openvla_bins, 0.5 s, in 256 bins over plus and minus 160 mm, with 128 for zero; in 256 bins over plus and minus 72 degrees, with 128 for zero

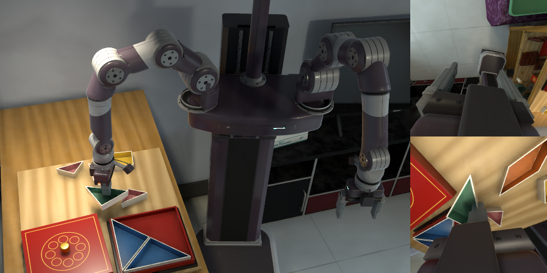R -334 184 1880, -4 75 66, 9 -66 75, 2. L 445 225 1627, -4 75 66, -100 -1 -4, 94. Base. Camera 1485, 4 -75 -66

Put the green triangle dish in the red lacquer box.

160 139 117 130 84 89 0 128 128 128 128 128 128 255 128 128 128
